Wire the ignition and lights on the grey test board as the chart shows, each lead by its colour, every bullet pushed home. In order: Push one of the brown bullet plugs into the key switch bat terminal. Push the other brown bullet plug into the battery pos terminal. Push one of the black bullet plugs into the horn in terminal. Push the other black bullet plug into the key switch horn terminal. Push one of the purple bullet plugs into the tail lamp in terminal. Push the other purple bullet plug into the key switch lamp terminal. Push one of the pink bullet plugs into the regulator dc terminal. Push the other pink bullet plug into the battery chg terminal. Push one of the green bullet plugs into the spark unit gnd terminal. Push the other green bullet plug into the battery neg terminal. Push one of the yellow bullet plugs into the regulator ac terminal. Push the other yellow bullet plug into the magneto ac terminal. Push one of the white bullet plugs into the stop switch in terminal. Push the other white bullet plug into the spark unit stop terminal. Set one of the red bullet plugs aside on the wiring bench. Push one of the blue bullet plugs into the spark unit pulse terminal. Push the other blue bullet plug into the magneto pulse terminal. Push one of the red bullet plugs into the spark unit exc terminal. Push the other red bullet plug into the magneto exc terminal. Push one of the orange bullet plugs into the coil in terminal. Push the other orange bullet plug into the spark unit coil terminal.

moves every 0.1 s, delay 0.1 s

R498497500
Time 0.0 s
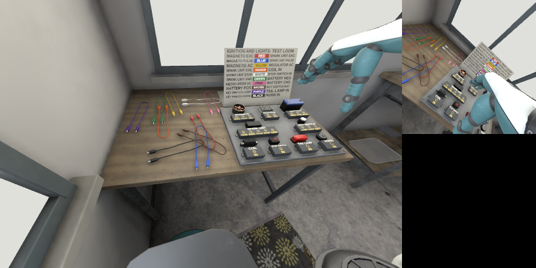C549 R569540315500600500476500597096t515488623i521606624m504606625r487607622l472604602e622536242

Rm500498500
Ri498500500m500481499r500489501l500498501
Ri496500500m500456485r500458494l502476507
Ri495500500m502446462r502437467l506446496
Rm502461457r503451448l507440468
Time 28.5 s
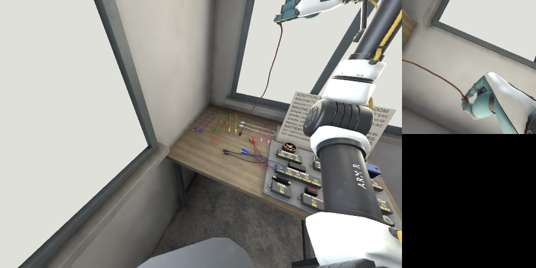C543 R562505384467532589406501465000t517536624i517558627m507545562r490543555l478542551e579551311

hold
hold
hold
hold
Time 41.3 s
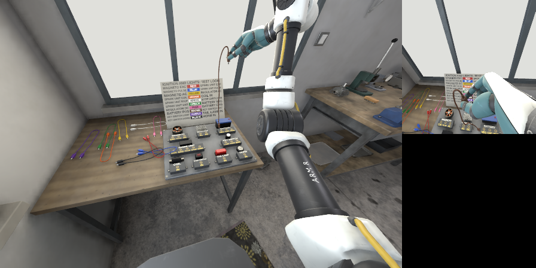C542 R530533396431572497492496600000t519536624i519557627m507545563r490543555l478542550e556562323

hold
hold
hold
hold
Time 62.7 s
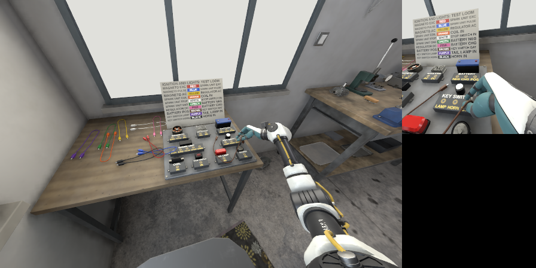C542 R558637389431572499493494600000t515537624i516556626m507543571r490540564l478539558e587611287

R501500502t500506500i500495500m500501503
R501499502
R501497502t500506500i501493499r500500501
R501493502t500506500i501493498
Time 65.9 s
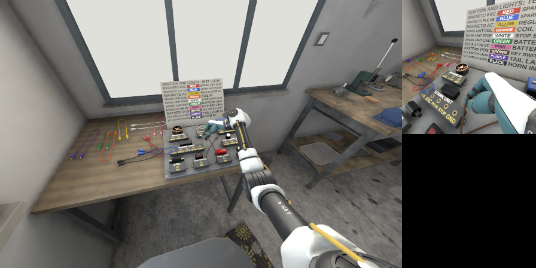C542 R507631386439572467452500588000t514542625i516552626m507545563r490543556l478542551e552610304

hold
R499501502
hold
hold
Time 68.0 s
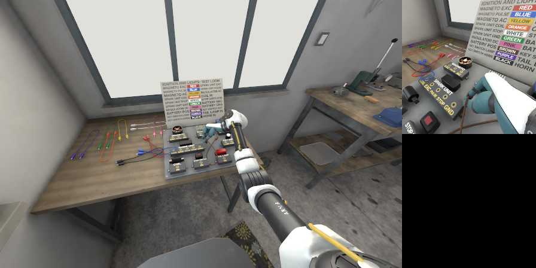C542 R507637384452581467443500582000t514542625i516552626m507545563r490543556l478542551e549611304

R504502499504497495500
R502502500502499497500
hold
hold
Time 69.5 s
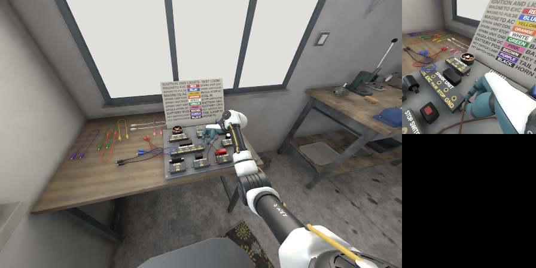C542 R509638383460587470440500580004t515533625i516561625m507544571r490541561l479539556e548613302

R501501502r500500502l500500502
Rr500500502
R501501502501499499500m499500502r500500502
R501500502503498496500
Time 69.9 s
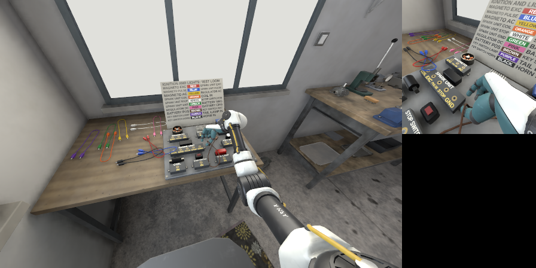C542 R509638383460587470440500580014t515527624i515567625m507544573r490541564l479539559e548613302

R500499503507497491500m500500501r500499501
R500498504511495486500r500499501
R501495504514494484500
R502491505514494484500
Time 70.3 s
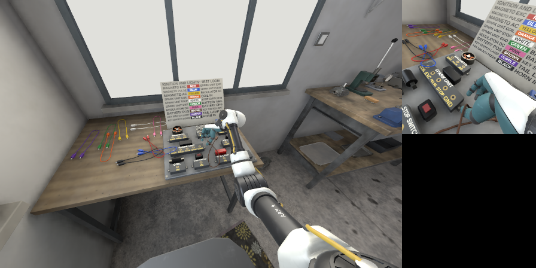C542 R509638383471593476437500577014t515526624i515568625m506544574r490540566l479539560e544614302

R504487507511495488500
R506482509506497493500
R509478509500499499500t500500501
R511474509496500504500
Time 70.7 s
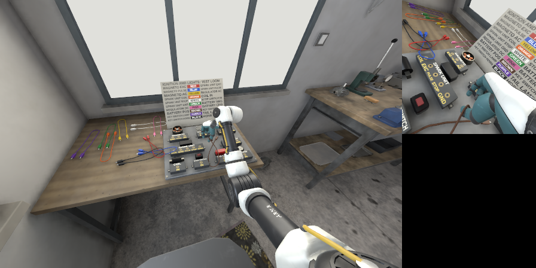C542 R511633386488599489432500573014t515526624i515568625m506544574r490540566l479539560e540613302

R513472508493500507500
R513472507492500509500
R512477506492500508500
R509483505494500507500
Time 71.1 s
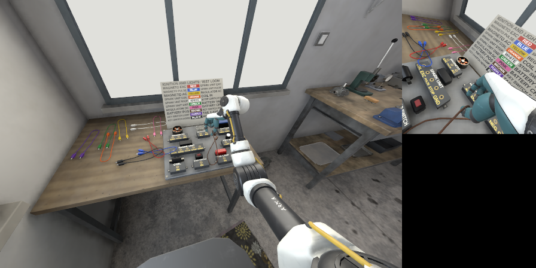C542 R515622388481597482432500573014t515526625i515568625m506544574r490540566l479539560e545606308

R505491503496500504500t500500499
hold
hold
hold
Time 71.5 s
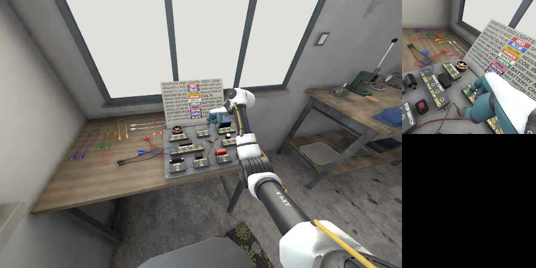C542 R517617388475594477432500573014t515527624i515568625m506544574r490540566l479539560e548601311

hold
R501501502
B496500500
B483499500
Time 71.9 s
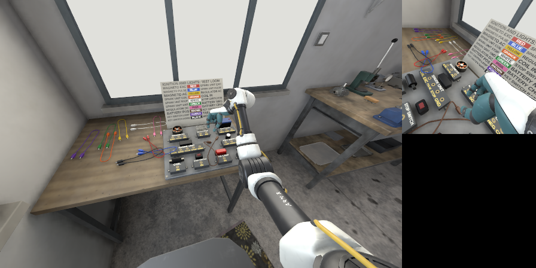C542 R517617388475594477432500573014t515526624i515568625m506544574r490540566l479539560e548601311

B469499500
B462499500
B467499500
B481499500
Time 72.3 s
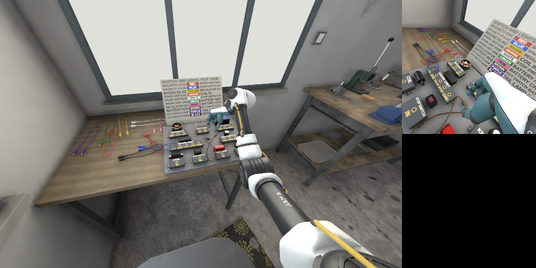C543 R518616387475594477432500573014t515526624i515568625m506544574r490540566l479539560e549602310

hold
hold
hold
hold
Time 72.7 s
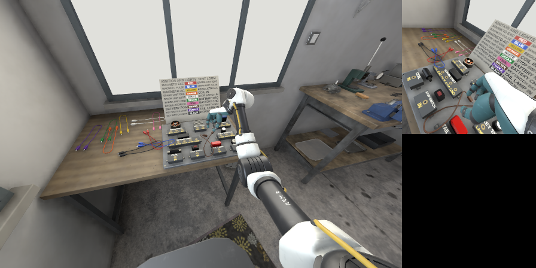C542 R516617389475594477432500573014t515526624i515568625m506544574r490540566l479539560e547601312

hold
hold
hold
hold
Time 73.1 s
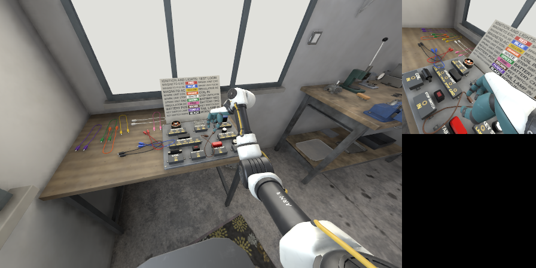C542 R517616388475594477432500573014t515526624i515568625m506544574r490540566l479539560e548602311

hold
hold
R500501503501501499500t500499500
R499501505503503497500t500504499i500496499m500500499r500500499l500500499
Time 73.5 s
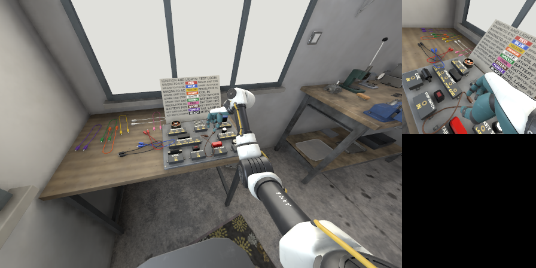C542 R517617388475594477432500573014t515526624i515568625m506544574r490540566l479539560e548601311

R495501508505505494500t500499500i499500500m499500500r499500500l500500499
R492501510507507491500t500503500i500497500m500500499r500500499
R489502514509510488500t501507499i501493499m500500497r500500497l501500498
R488503516511512485500l501500497
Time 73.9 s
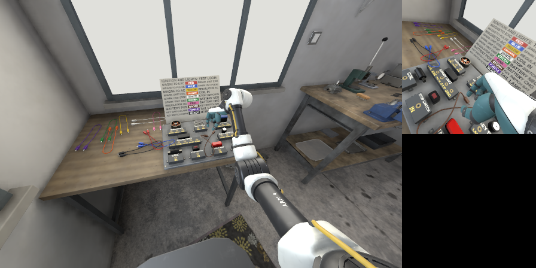C542 R516617391481597484436500577013t515527624i515566625m506543574r490540565l479539559e544603310

R487503517511513484500t499497501i499503501m500500502r500500502l500500501
R487503517511513483500i499506501m500500502r500500502l500500502
R488502515509511485500t499495501m500500502r500500502
R491502512507509487500r500500501
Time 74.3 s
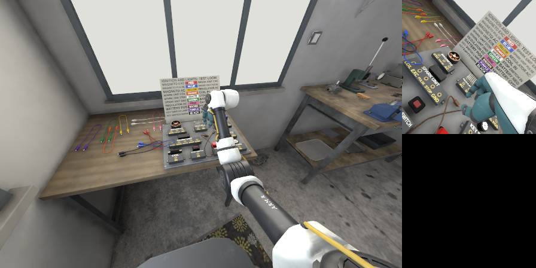C542 R511617397500600500450500587010t515529624i515565625m506543574r490540565l479539559e530604308

R494501509504506491500
R496502507503504494500
hold
hold
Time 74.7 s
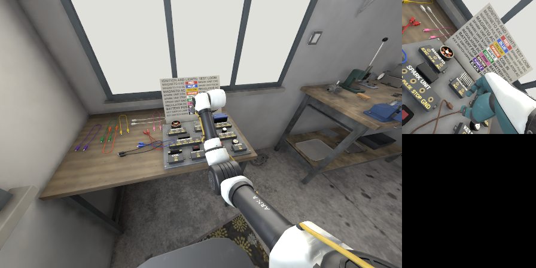C542 R509617401513599506459500591012t515528624i515566625m506543574r490540566l479539559e523602307

R501501501500500499500
hold
hold
hold
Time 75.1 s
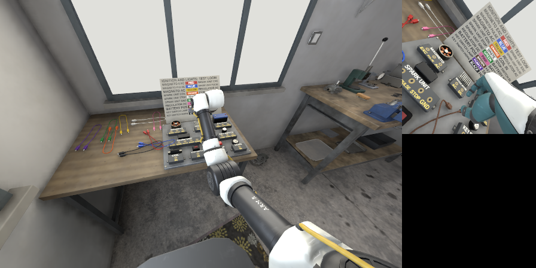C542 R509617401515599506459500591012t515528624i515566625m506543574r490540566l479539559e522602307

R501507502
R501514502499500501500
R502525502
R502532503499501502500
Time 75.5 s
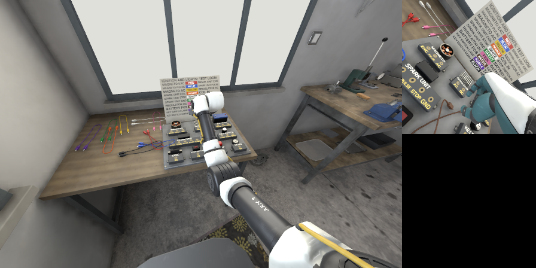C542 R509620401514599506459501591012t515528624i515566625m506543574r490540566l479539559e522603306

R502539502
R502540502499501502500
R502536502
R502528502500500501500
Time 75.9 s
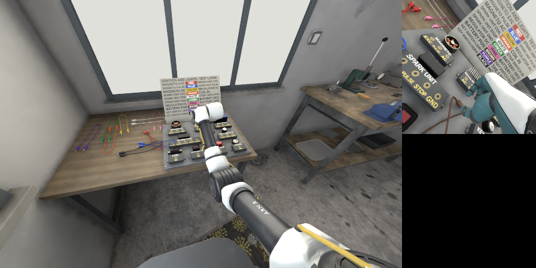C542 R510635401512599504461501592012t515528624i515566625m506543574r490540566l479539559e524607304

R502519502
R502514502
R501508502
R500506502
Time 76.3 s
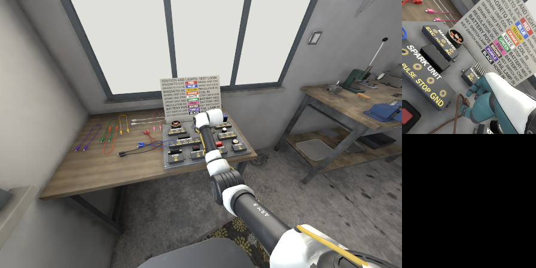C542 R510642402512599505460501592012t515528624i515566625m506543574r490540566l479539559e525609302

hold
hold
hold
Rt500505500i500496500
hold
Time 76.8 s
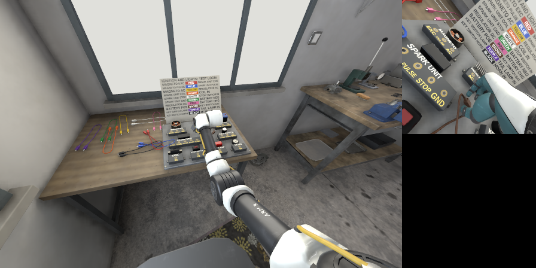C542 R510642402512599505460500592012t515528624i515566625m506543574r490540566l479539559e525610302

Rt500505500i500496500
Rt500504500i500495500
Rt500504500
Rt500504500i501495500
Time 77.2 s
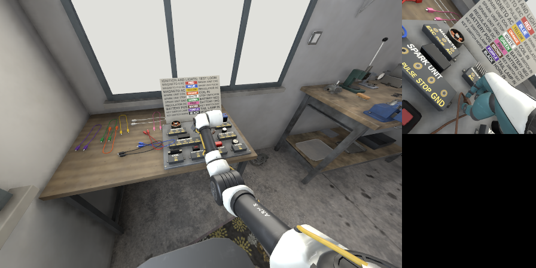C542 R510642402512599505460500592003t515534624i515560625m506543574r490540566l479539559e525610302

Rt500500499i500498500
Rt500505498i501494498r500500499
Rt501511496i502490496m500500497r500500497l500500498
Rt501515495i502487495l501500497
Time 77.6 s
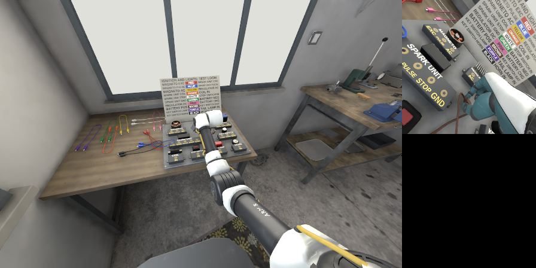C542 R510642402512599505460500592001t515535624i516558625m506543574r490540565l479539559e525610302

Rm500500497r500500497
Rt502513496m500500497r500500497l501501497
Rm500500497r500500497
Rm500500497r500500497l500500498
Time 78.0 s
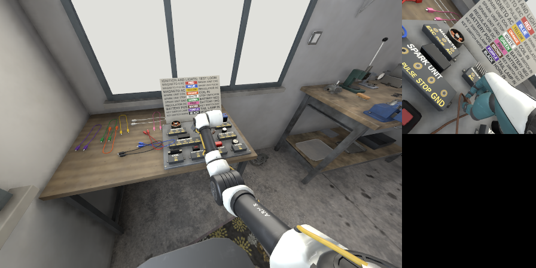C542 R510642402512599505460500592000t515536624i516557625m507544570r490540561l479540555e525610302

Rm500500497r500500497l500500498
hold
R501501501t502520492i503482492m500500497r500501498l500501498
R501499501t503525490i504477490m500500497
R501494502i504477489l500501499
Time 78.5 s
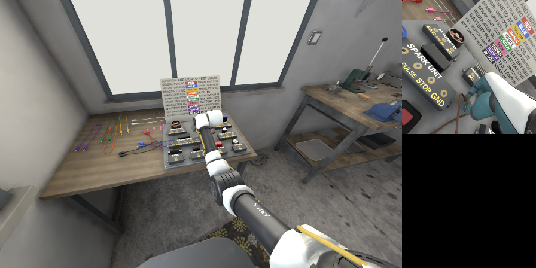C542 R510642402512599505460500592000t515536624i516557625m507544566r490540558l479540553e525610302

R501487502m500501498r499501499l500501499
R502478502500501501500i503476489
R505470502499501502500
R513464503497504506500t506524490r500502499
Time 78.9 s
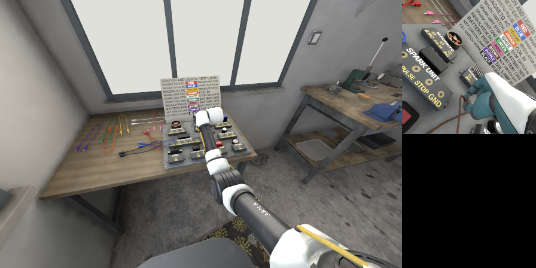C542 R510637401512599505461500592000t513537624i518557625m507545563r490541557l478541551e525609303

R523461504495507511500
R535463505493511518500
R547468505492514525500
R557475505492517530500
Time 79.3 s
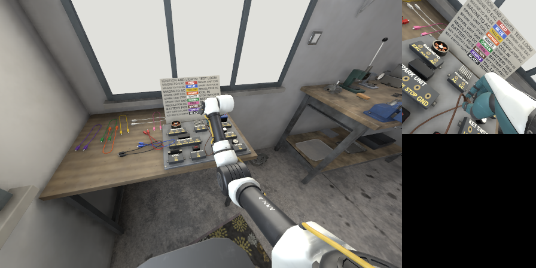C542 R517622402498600499469500595000t515536624i516557625m507545563r490543556l478542551e532604308

R563482505493518533500
R563491505495518534500
R558500504498517532500
R546512503499514526500
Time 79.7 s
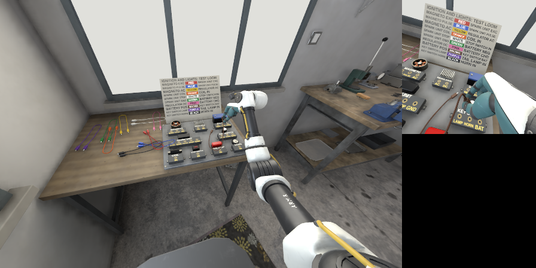C542 R539614403456590497492500600000t515536624i516557625m507545563r490543556l478542551e559603308

R534520503500511519500
R522528503500507513500
R512533503500504507500
R506532503
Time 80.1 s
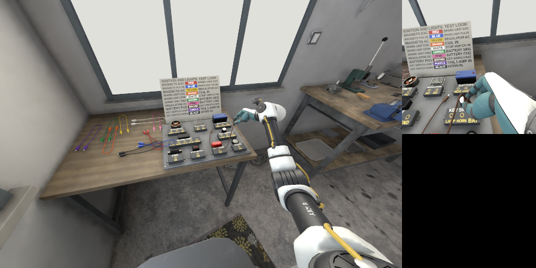C542 R552619404433574506508500600000t515536624i516557625m507545563r490543556l478542551e575606301

R503529503
R502522503
R501516502500500500500
R501509502
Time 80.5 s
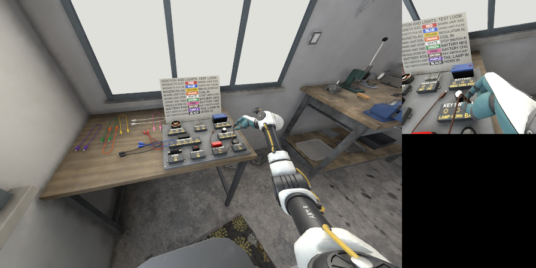C542 R554630404431572506510500600000t515536624i516557625m507545563r490543556l478542551e575608299

R501505502
hold
hold
hold
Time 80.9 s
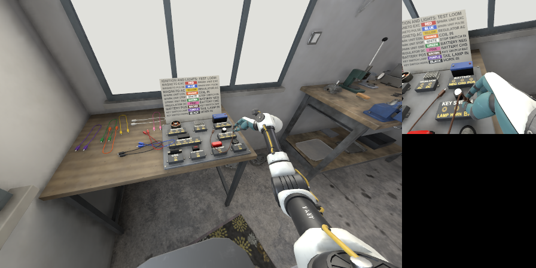C542 R554632404431572507510500600000t515536624i516557625m507545563r490543556l478542551e574609299

hold
hold
R502502503
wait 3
R500504503
R498506503
R498507503
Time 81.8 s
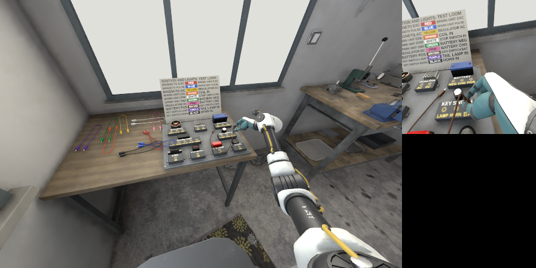C542 R553632404431572507510500600000t515536624i516557625m507545563r490543556l478542551e574608299

R499508502
R500507502
R500506502
hold
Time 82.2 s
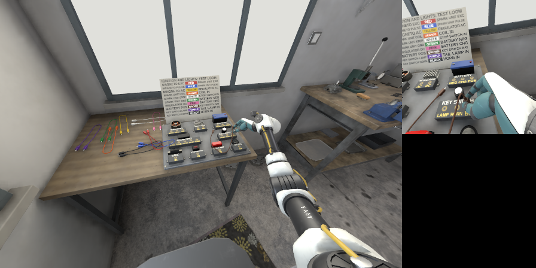C542 R553634404431572507510500600000t516536624i516557625m507545563r490543556l478542551e573609299

hold
hold
R502504502500500500500t503523490i504478490
R503505502501500500500t503522491i504479491
R504506501
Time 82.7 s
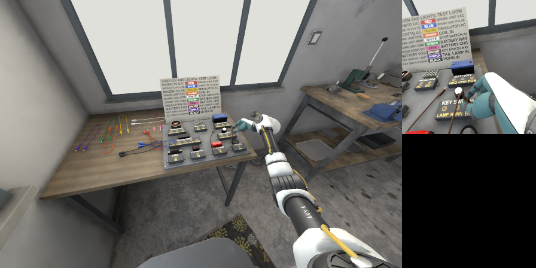C542 R553634404431572507510500600000t516536624i516557625m507545563r490543556l478542551e573609299

R505506501501500500500t502521491i503480491
R505507501t502520492
Ri504481492
Rt501520492i503481492
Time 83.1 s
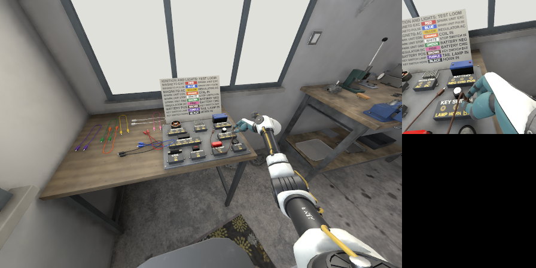C542 R554635404431572508510498599000t517537624i517557625m507545563r490543556l478542551e574609298

hold
hold
hold
hold
